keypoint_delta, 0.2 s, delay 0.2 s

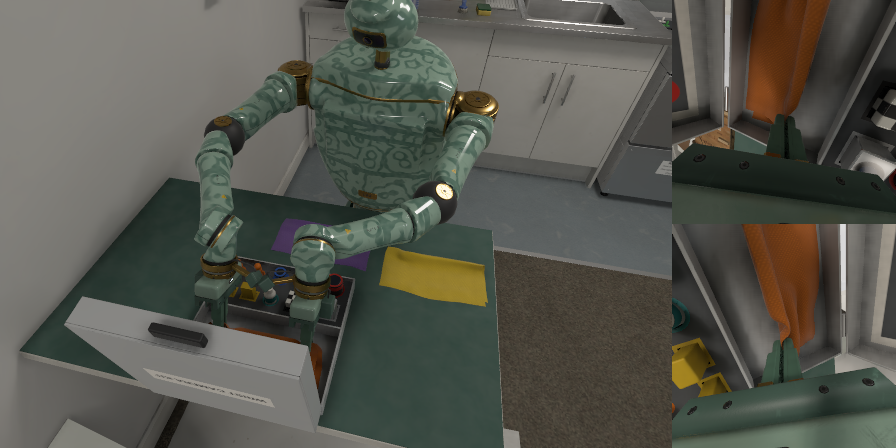R -227 743 485, -9 93 -36, -21 -37 -91, 2. L -47 742 440, -8 93 -36, 21 37 90, 2. Base. Camera 798, 1 69 73, 100 -1 0

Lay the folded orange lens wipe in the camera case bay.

R503515506505506527506514533 L501516506506506528508513535 B500500500
